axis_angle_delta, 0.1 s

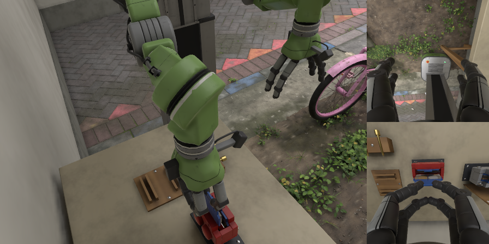R 670 -263 142, -1 0 -100, 100 6 -1, 14, tips 18 -14 146, 18 16 145, -18 6 142, -18 -5 142. L 441 130 127, 0 0 -100, 0 -100 0, 126, tips 18 74 147, 18 -74 147, -18 -74 147, -18 74 147. Base. Camera 953 -360 613, -71 21 -67, 38 92 -11

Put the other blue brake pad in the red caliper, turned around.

right position: 0.0 -0.1 -0.6; gripper: 0.0; thumb: 0.0 1.8 -0.9; index: 0.0 -2.6 -1.2; middle: 0.0 -1.6 -0.9; ring: 0.0 1.5 -0.9
left position: 0.0 0.0 0.0; rotation: -0.37 -0.93 0.02 0.1
base: 0.0 0.0 0.0
